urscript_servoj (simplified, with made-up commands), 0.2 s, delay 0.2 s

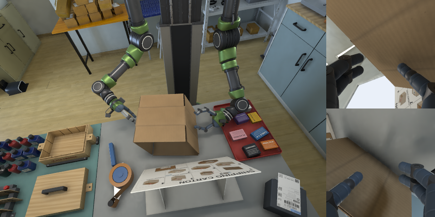R joints 42 -9 83 76 -87 94, 400 -255 879, 22 60 -77, -72 -43 -54, 59, tips 0 -39 145, 12 37 147, -12 38 146. L joints 19 -5 56 85 -64 -165, 409 88 894, 20 -96 20, 64 -2 -77, 56, tips 0 37 146, 12 -36 147, -12 -36 147. Torso joints 782. Base. Camera 877 29 1611, -60 -14 -79, -9 99 -11
right: servoj([0.7370, -0.1611, 1.4417, 1.3302, -1.5257, 1.6351])
right: rq_move(135)
right: set_thumb([0.000, -0.039, 0.145])
right: set_index([0.012, 0.037, 0.147])
right: set_middle([-0.012, 0.038, 0.146])
left: servoj([0.3395, -0.0793, 0.9745, 1.4755, -1.1215, -2.8774])
left: rq_move(142)
left: set_thumb([0.000, 0.037, 0.146])
left: set_index([0.012, -0.036, 0.147])
left: set_middle([-0.012, -0.036, 0.147])
set_torso([0.782])
set_base([0.000, 0.000, 0.0000])

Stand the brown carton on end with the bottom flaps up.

right: servoj([0.6843, -0.2005, 1.4821, 1.3443, -1.4773, 1.6472])
right: set_index([0.012, 0.038, 0.147])
left: servoj([0.2450, -0.1003, 1.0016, 1.5280, -1.0482, -2.8640])
left: rq_move(141)
left: set_thumb([0.000, 0.038, 0.146])
